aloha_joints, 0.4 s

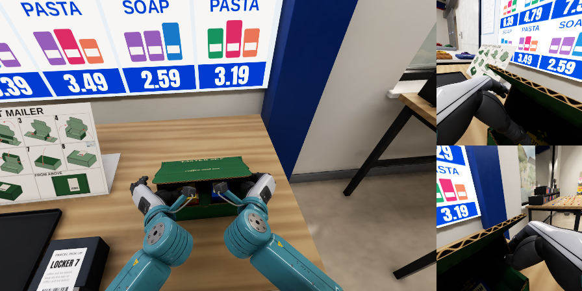R joints 9 12 -37 116 -50 -84 123, 490 -185 121, 77 11 -63, 25 -96 14, 0, tips 16 39 124, 19 53 126, 5 50 124. L joints 19 5 -49 104 -47 -79 122, 521 55 120, 71 -32 -63, -50 -85 -14, 94, tips 15 8 124, 21 -101 125, 4 -101 126. Torso joints 302. Base. Head -13 44. Camera 150 -19 612, 70 -17 -69, -23 -97 0
[0.338, 0.080, -0.847, 1.807, -0.813, -1.378, 2.126, 0.97, 0.015, 0.008, 0.124, 0.021, -0.101, 0.125, 0.004, -0.101, 0.126, 0.155, 0.210, -0.651, 2.018, -0.881, -1.469, 2.150, 0.00, 0.016, 0.039, 0.124, 0.019, 0.053, 0.126, 0.005, 0.050, 0.124, 0.302, 0.000, 0.000, 0.000, -0.232, 0.767]

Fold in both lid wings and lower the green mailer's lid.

[0.266, 0.124, -0.857, 1.941, -0.836, -1.420, 2.092, 0.97, 0.015, 0.008, 0.125, 0.021, -0.101, 0.125, 0.005, -0.101, 0.125, 0.154, 0.213, -0.652, 2.019, -0.877, -1.468, 2.147, 0.00, 0.009, 0.057, 0.116, 0.019, 0.036, 0.119, 0.004, 0.049, 0.124, 0.302, 0.000, 0.000, 0.000, -0.231, 0.767]
